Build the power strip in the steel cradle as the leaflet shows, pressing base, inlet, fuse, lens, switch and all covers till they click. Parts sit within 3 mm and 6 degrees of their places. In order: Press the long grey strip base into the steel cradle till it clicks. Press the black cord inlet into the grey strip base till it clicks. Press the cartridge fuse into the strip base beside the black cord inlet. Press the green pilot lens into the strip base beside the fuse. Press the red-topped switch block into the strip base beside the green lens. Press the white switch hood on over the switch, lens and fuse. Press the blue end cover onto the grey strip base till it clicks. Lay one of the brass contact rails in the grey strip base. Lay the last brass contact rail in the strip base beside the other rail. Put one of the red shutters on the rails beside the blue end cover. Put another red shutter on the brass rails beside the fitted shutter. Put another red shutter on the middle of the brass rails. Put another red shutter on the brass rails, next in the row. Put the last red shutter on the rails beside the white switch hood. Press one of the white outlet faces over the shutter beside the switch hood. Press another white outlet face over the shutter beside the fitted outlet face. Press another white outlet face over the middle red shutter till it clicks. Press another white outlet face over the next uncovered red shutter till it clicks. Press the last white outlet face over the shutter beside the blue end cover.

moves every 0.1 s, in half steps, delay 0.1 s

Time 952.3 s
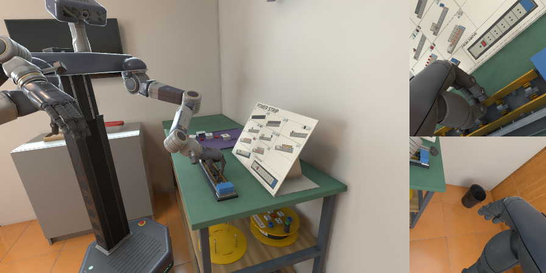C519 R406540378500600500593500464096t515488623i521606624m504606625r487607622l472604602e326533355 L509608434521595522409527470000t515458624i524448625m507447625r490457556l478458551e482543489

hold
L500496503498502504500
L502494503494504509500e508488514
L503496505491504511500
L501498504489502513500
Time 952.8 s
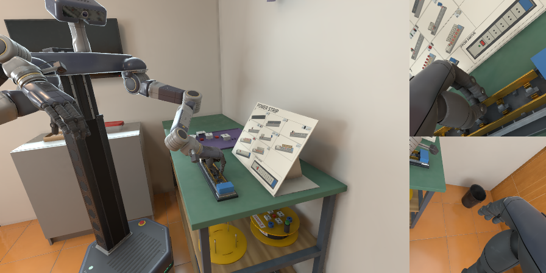C519 R406540378500600500593500464096t515488623i521606624m504606625r487607622l472604602e326533355 L509608434518596520407523471000t515458624i524448625m507447625r490457556l478458551e483542490

L501500504
hold
hold
L498498501500502500500
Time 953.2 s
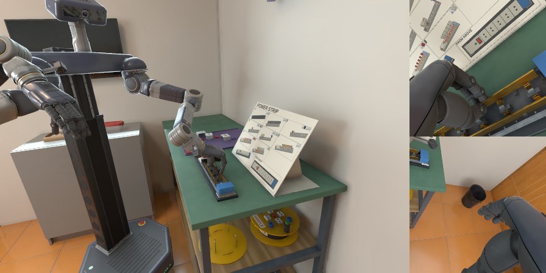C519 R406540378500600500593500464096t515488623i521606624m504606625r487607622l472604602e326533355 L509608434513598515406517470000t515458624i524448625m507447625r490457556l478458551e484541494

hold
hold
L498500501498500494500
L496500501497500490500
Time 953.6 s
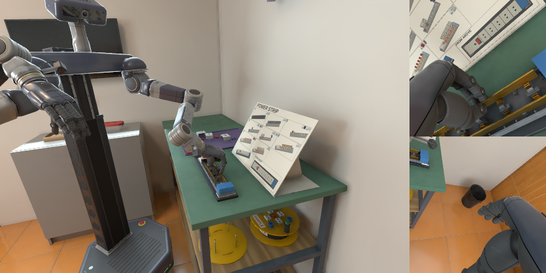C519 R406540378500600500593500464096t515488623i521606624m504606625r487607622l472604602e326533355 L509608434513598515406517471000t515458624i524448625m507447625r490457556l478458551e484541494

L495502503499500491500
L498502504
hold
hold
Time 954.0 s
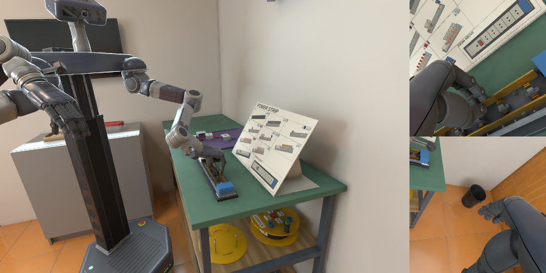C519 R406540378500600500593500464096t515488623i521606624m504606625r487607622l472604602e326533355 L509608434518597514407522471000t515458624i524448625m507447625r490457556l478458551e484542494

L500500500
hold
L498502501
hold
L500502503
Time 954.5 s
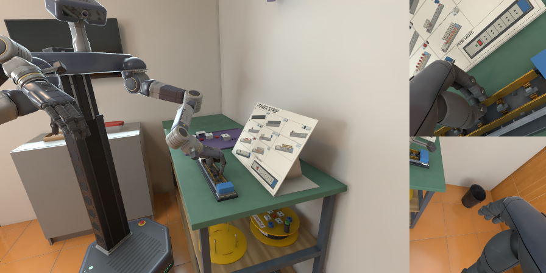C519 R406540378500600500593500464096t515488623i521606624m504606625r487607622l472604602e326533355 L509609434518597514407522471000t515458624i524448625m507447625r490457556l478458551e484543493

L500502503
hold
hold
Lt508467482i495519490m497523484
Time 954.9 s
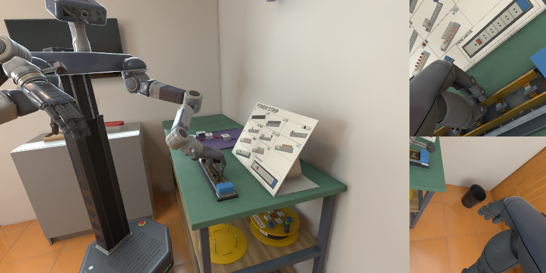C519 R406540378500600500593500464096t515488623i521606624m504606625r487607622l472604602e326533355 L509609434518597514407522471000t515458624i524448625m507447625r490457556l478458551e483543493

hold
Lt506474488i496515493m498518488
Lt502491497i499505498m499506497
Lt500501500i501499500m500499500
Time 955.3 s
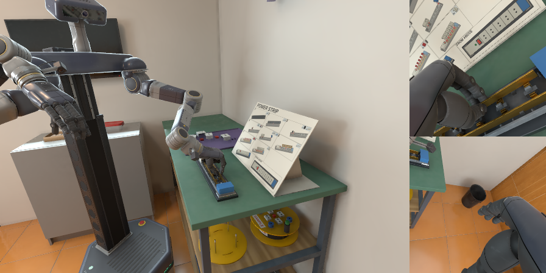C519 R406540378500600500593500464096t515488623i521606624m504606625r487607622l472604602e326533355 L509609434518597514407522471000t514459624i522448625m506447625r490457556l478458551e483543493

Lt500502500i501498500m500498500
Lt500502500i501497500m500497500
L501500502t501503500i500495500m500496500
Lt501507500i501491500m500493500r500502504l501501504
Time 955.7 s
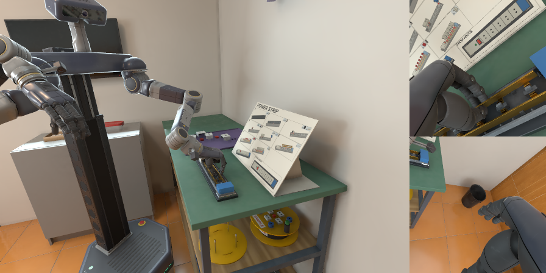C519 R406540378500600500593500464096t515488623i521606624m504606625r487607622l472604602e326533355 L509609434518597514407522471002t514462624i523446624m506444625r490457556l478458551e483543493

Li500489501m500493500r500501504l500501503
Lt500504500i500490501m500496500r500502507l501502506
Li500498501l500501503
L500496503i500502500r500500504l500500503
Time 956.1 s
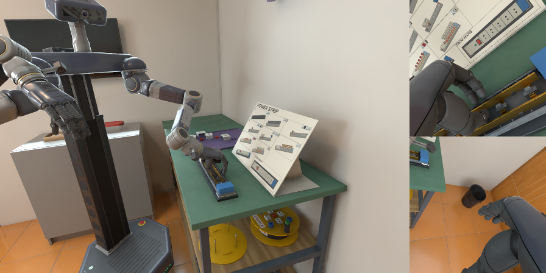C519 R406540378500600500593500464096t515488623i521606624m504606625r487607622l472604602e326533355 L509609434518597514407522471016t515468624i523435625m506438625r490459563l478461556e483543493

L499478506r500500502l500500502
L503456510501496502500r500500502l501501502
L515444531500488503500l501501502e515470524
L528442554498480504500r500500501e517468542
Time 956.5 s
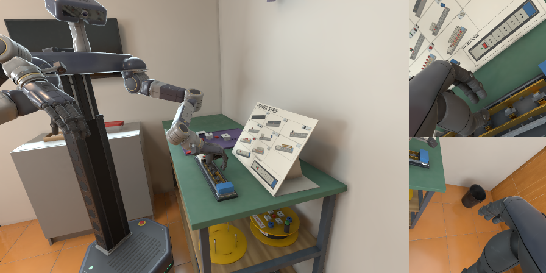C519 R406540378500600500593500464096t515488623i521606624m504606625r487607622l472604602e326533355 L510601437517597515408521467015t515468624i524438625m506438625r490459565l479461559e485539496

L535450566495478503500e515474553
L534462564495478503500
L521478544497486502500
hold
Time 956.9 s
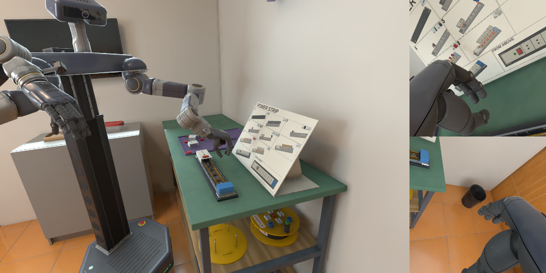C519 R406539378500600500593500464096t515488623i521606624m504606625r487607622l472604602e326533355 L517593449512598514413517454015t515468624i524438625m506438625r490459566l479461559e488535506

hold
hold
hold
hold
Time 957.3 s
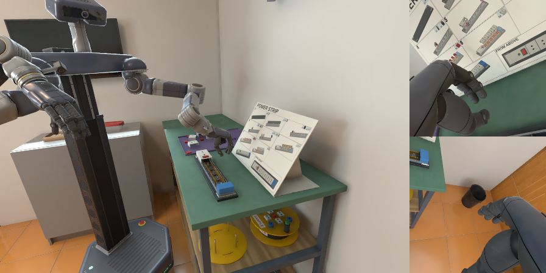C519 R406540378500600500593500464096t515488623i521606624m504606625r487607622l472604602e326533355 L517593449512598514413517454015t515468624i524438625m506438625r490459566l479461559e488535506

Lt500501501i500498501m500501499
Lt500510502i500487503m499507494
Lt500525502i498472502m499518476
Lt500537500i495464499m500519459
Lt500534497i495470496m501508461
Li494483496m501502477
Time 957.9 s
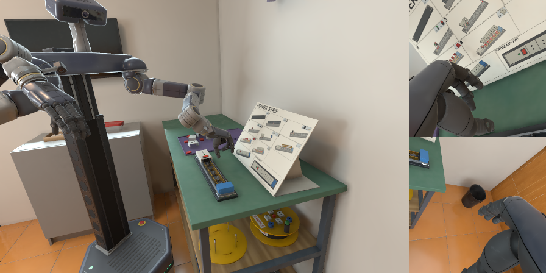C519 R406540378500600500593500464096t515488623i521606624m504606625r487607622l472604602e326533355 L517593449512598514413517454043t515491627i522411628m505456600r490459566l479461559e488535506

Li496494498m500500492
Li497498499m500500495
hold
B501499503
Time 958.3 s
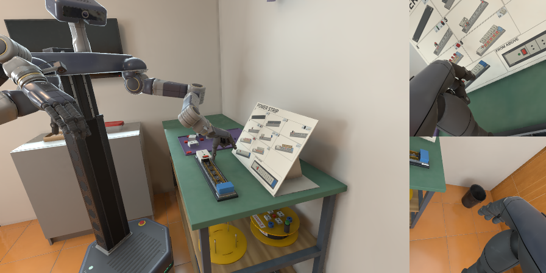C519 R406540378500600500593500464096t515488623i521606624m504606625r487607622l472604602e326533355 L517593449512598514413517454071t515512623i516395624m506458577r490459566l479461559e488535506

B503494513
B507488527
B510483541
B514478553
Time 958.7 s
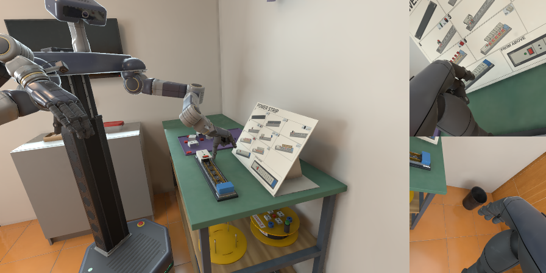C519 R411539377500600500595500470096t515488623i521606624m504606625r487607622l472604602e335533347 L518593453512598514416517449072t515512623i515394624m506457574r490459566l479461559e485535510

B516474562
B518472569
B519471572
B519470573
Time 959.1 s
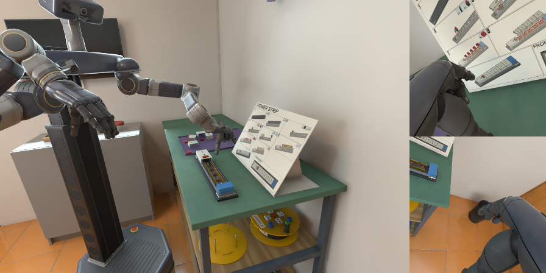C519 R431540372500600500599500489096t515488623i521606624m504606625r487607622l472604602e363533328 L520593468508598516427517434072t515512623i515394624m506457574r490459566l479461559e477535518

B518471570
B517473564
B515477555
L498498504500498500500 B511482545
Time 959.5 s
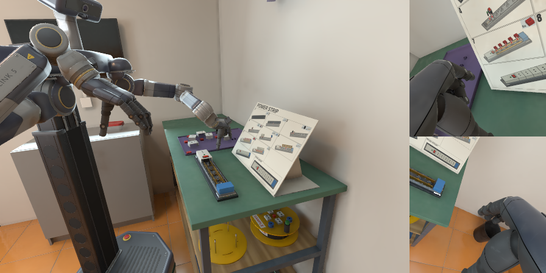C519 R449540372500600500600500507096t515488623i521606624m504606625r487607622l472604602e386533317 L520593483505598518440517422072t515512623i515394624m506457574r490459566l479461559e469535523

B508487533
L496498505500500500500 B504492518
L497498502
hold
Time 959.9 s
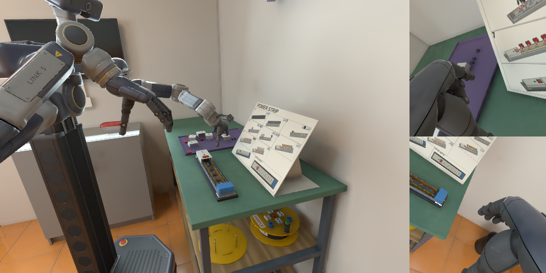C519 R460540374500600500598500517096t515488623i521606624m504606625r487607622l472604602e402533313 L518593491503598518449517415072t515512623i515394624m506457574r490459566l479461559e464535526

hold
hold
hold
hold
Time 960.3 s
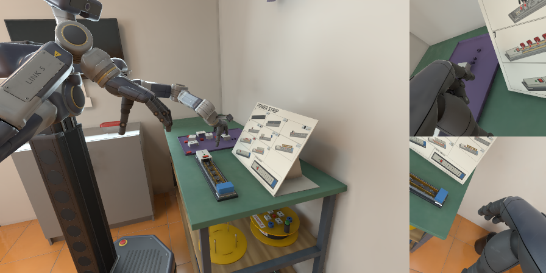C519 R459539374500600500599500517096t515488623i521606624m504606625r487607622l472604602e402533313 L518593491503598518449517416072t515512623i515394624m506457574r490459566l479461559e464535525

hold
hold
L497480527496492498500t500492501i500503501
L495464555495484496500t501484502i500511502
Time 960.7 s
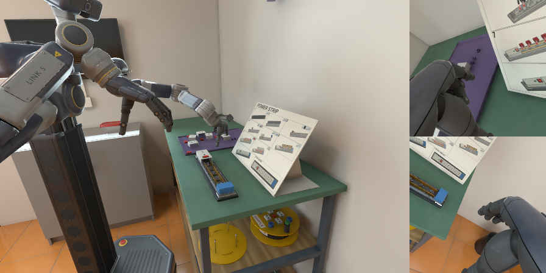C519 R459540373500600500599500517096t515488623i521606624m504606625r487607622l472604602e402533313 L518592493503598517451517414070t515510623i515395624m506457574r490459566l479461559e463535527

L495470582491476494500t500485501i500511502
L494488598490470493500t500488500i500513500e462496557
L493500603490468493500t500490500i500511500e458500555
L493504603490468493500t500487500i500510500e456506549
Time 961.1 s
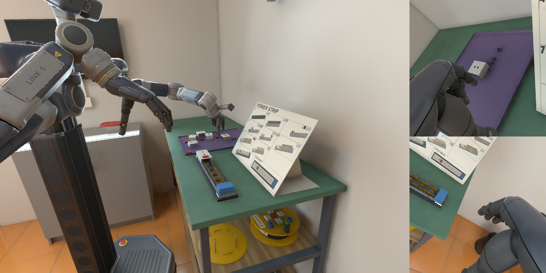C519 R459540374500600500599500517096t515488623i521606624m504606625r487607622l472604602e402533313 L517588510505599512468513406046t515494625i515410626m506457574r490459566l479461559e457534536

L493508603490468490500t500487500i500512500e454508545
L493512603492470489500t500490500i500511500e456510539
L491514602493470490500t500498500i500510500e459512532
L491516602493468490500t500499500e463512527
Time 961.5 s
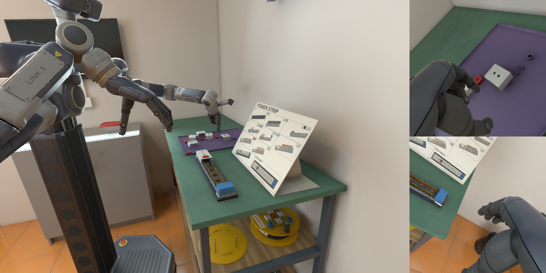C519 R459540374500600500599500517096t515488623i521606624m504606625r487607622l472604602e402533313 L517590532510599507491508401025t515481625i515423626m506457574r490459566l479461559e447535546

L492520599494468487500i500503499e465514523
L492524596495470489500t501489498i501512498m500500498r500500499l500499499e468514518
L493526586496474491500t500498499i500503499m500499500r500501500l500499500e475514510
L494530571497478490500t500492499i500507499m500500499r500500499l500500499e483516504
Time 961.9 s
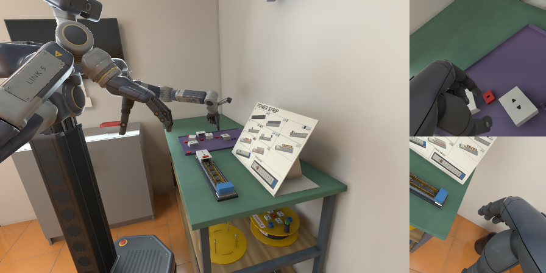C519 R459539374500600500599500517096t515488623i521606624m504606625r487607622l472604602e402533313 L516596555517599504517502401015t516475624i516434624m506457573r490460565l479461559e438539552

L494534546500484493500t499504501i499494501m500500501r500500501l500500501
L496534525499490496500m500500501
L498520511
Lt500502500
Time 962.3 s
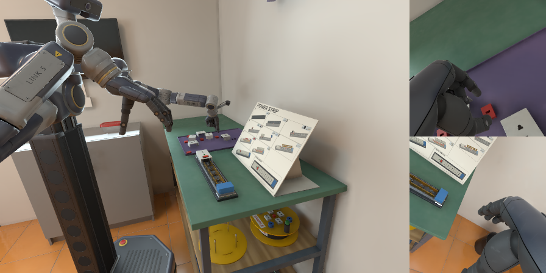C519 R459539374500600500599500517096t515488623i521606624m504606625r487607622l472604602e402533313 L515603562520598505525500403020t515478624i515429625m506457574r490460566l478461560e436542552

hold
hold
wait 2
L499500496
hold
